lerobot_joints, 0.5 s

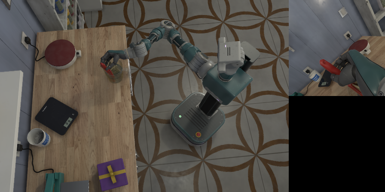R joints -44 72 69 123 35 -55 129, 493 -499 1135, 96 18 -22, 20 -98 4, 17, tips 16 29 125, 21 61 125, 4 61 125, -12 61 122, -27 59 109. Torso joints 585. Camera 760 137 2388, -23 -26 -94, -74 67 -1
{"j1.pos": -44.1, "j2.pos": 71.6, "j3.pos": 69.2, "j4.pos": 122.5, "j5.pos": 34.7, "j6.pos": -55.0, "j7.pos": 129.1, "grip.pos": 18, "thumb_x.pos": 15.6, "thumb_y.pos": 28.8, "thumb_z.pos": 124.6, "index_x.pos": 21.4, "index_y.pos": 60.7, "index_z.pos": 125.2, "middle_x.pos": 3.9, "middle_y.pos": 60.8, "middle_z.pos": 124.8, "ring_x.pos": -12.2, "ring_y.pos": 60.9, "ring_z.pos": 121.9, "little_x.pos": -27.3, "little_y.pos": 58.8, "little_z.pos": 109.1, "t1.pos": 584.9}

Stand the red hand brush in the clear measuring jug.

{"j1.pos": -44.1, "j2.pos": 73.3, "j3.pos": 68.9, "j4.pos": 121.6, "j5.pos": 35.4, "j6.pos": -56.1, "j7.pos": 128.8, "grip.pos": 21, "thumb_x.pos": 15.5, "thumb_y.pos": 27.4, "thumb_z.pos": 124.6, "index_x.pos": 21.2, "index_y.pos": 61.7, "index_z.pos": 125.2, "middle_x.pos": 3.8, "middle_y.pos": 62.3, "middle_z.pos": 124.7, "ring_x.pos": -12.2, "ring_y.pos": 63.3, "ring_z.pos": 121.8, "little_x.pos": -27.2, "little_y.pos": 61.3, "little_z.pos": 109.1, "t1.pos": 584.9}
